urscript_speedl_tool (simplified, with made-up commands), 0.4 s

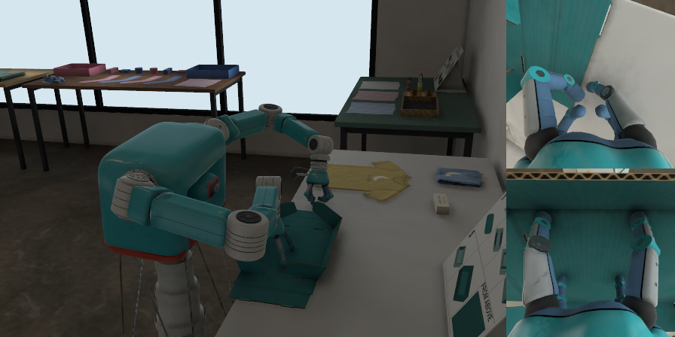R 20 769 1306, 0 100 0, 88 0 47, 126, tips 0 -73 124, 73 0 123, 0 73 123, -73 0 123. L 189 765 1625, -12 93 -35, -74 16 65, 6, tips 0 0 123, 19 0 91, 0 -19 91, -19 0 91. Base. Camera 781, -1 35 94, 100 4 0

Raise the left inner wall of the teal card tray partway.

right: speedl(in_tool([0.000, -0.001, -0.013, -0.08, -0.06, 0.00]), a=5)
right: rq_move(19)
right: set_thumb([0.000, 0.000, 0.000])
right: set_index([0.000, 0.000, 0.000])
right: set_middle([0.000, 0.000, 0.000])
right: set_ring([0.000, 0.000, 0.000])
left: speedl(in_tool([0.000, 0.000, 0.000, 0.00, 0.00, 0.00]), a=5)
left: rq_move(243)
left: set_thumb([0.000, 0.000, 0.000])
left: set_index([0.000, 0.000, 0.000])
left: set_middle([0.000, 0.000, 0.000])
left: set_ring([0.000, 0.000, 0.000])
set_base([0.000, 0.000, 0.000])
